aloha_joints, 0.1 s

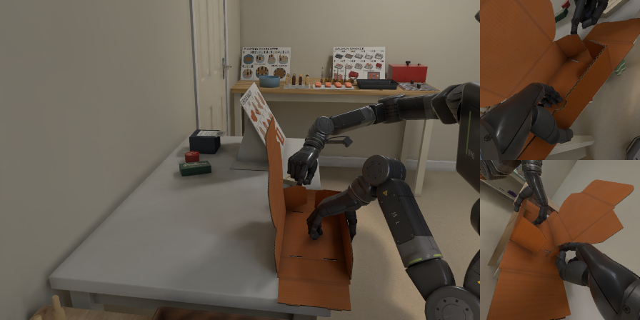R joints 60 66 -68 101 118 -39 -55, 479 -208 835, 14 31 -94, 39 86 34, 0, tips 33 78 94, 28 110 121, 5 40 64, -10 38 59, -22 38 55. L joints 35 15 -46 126 15 -101 35, 400 26 818, -1 1 -100, -94 35 1, 62, tips 15 -8 124, 21 -83 125, 4 -87 125, -13 -86 121, -28 -89 109. Torso joints 232. Base. Camera 500 881 1330, 15 -93 -35, -99 -15 -1
[0.603, 0.270, -0.799, 2.191, 0.259, -1.767, 0.611, 0.65, 0.015, -0.008, 0.124, 0.021, -0.083, 0.125, 0.004, -0.087, 0.125, -0.013, -0.086, 0.121, -0.028, -0.089, 0.109, 1.054, 1.145, -1.182, 1.770, 2.055, -0.679, -0.958, 0.00, 0.033, 0.078, 0.094, 0.028, 0.110, 0.121, 0.005, 0.040, 0.064, -0.010, 0.038, 0.059, -0.022, 0.038, 0.055, 0.232, 0.000, 0.000, 0.000]

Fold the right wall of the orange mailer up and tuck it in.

[0.600, 0.267, -0.798, 2.163, 0.278, -1.770, 0.605, 0.73, 0.015, -0.008, 0.124, 0.020, -0.089, 0.125, 0.004, -0.098, 0.127, -0.013, -0.087, 0.121, -0.028, -0.088, 0.109, 1.141, 1.162, -1.310, 1.914, 1.806, -0.511, -0.614, 0.00, 0.033, 0.078, 0.095, 0.029, 0.110, 0.121, 0.005, 0.041, 0.064, -0.010, 0.038, 0.058, -0.022, 0.038, 0.055, 0.231, 0.000, 0.000, 0.000]
